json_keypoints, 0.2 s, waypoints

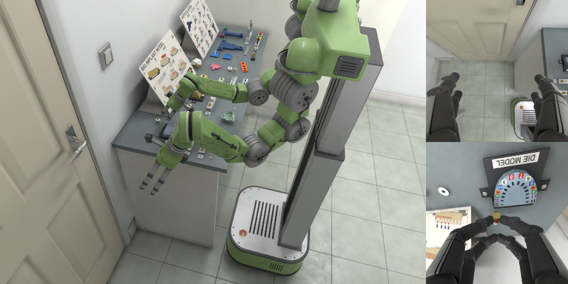R 617 -39 81, 50 -6 -87, 11 99 0, 6, tips 18 -11 146, 18 11 146, -18 5 145, -18 -6 145. L 443 460 298, 46 0 -89, 0 -100 0, 126, tips 18 74 147, 18 -74 147, -18 -74 147, -18 74 147. Base. Camera 134 1037 1085, 16 -68 -71, -97 -26 3
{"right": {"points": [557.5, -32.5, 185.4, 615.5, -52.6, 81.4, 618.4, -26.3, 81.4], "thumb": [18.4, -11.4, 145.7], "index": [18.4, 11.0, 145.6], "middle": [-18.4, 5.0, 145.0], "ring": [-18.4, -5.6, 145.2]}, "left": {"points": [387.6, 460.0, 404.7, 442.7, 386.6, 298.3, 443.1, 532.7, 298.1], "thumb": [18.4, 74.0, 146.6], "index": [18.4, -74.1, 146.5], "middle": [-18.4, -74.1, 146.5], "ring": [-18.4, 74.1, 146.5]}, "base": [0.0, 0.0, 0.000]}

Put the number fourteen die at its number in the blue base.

{"right": {"points": [559.1, -34.2, 180.5, 617.9, -50.2, 76.7, 619.8, -30.3, 76.6], "thumb": [18.4, 1.0, 140.1], "index": [18.4, -7.6, 136.8], "middle": [-18.4, -11.4, 136.0], "ring": [-18.4, 11.2, 136.9]}, "left": {"points": [387.7, 460.1, 404.5, 442.8, 386.8, 298.2, 443.2, 532.9, 297.9]}, "base": [0.1, 0.1, 0.000]}
